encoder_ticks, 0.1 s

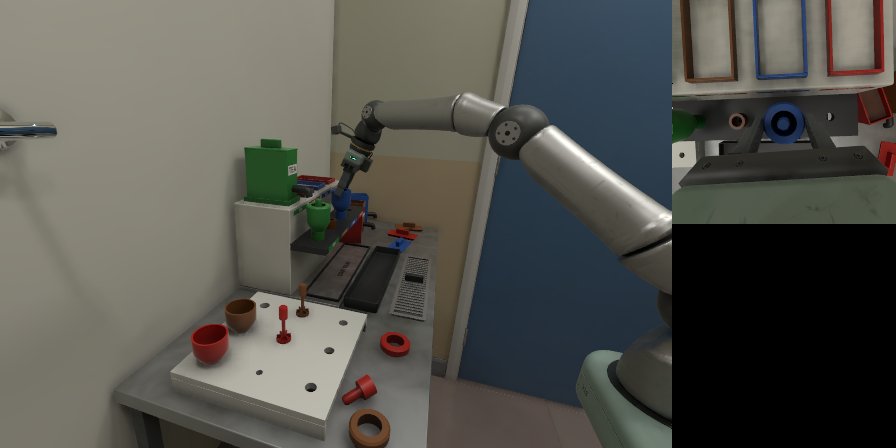R joints 31 48 0 44 13 69 -36, 699 -341 239, 38 1 -93, 4 -100 0, 59. Torso joints 407. Base. Camera 438 548 437, 28 -91 -31, -95 -31 3
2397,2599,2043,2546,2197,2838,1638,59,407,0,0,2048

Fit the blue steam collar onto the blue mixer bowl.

2397,2601,2043,2542,2196,2842,1639,49,407,0,0,2048
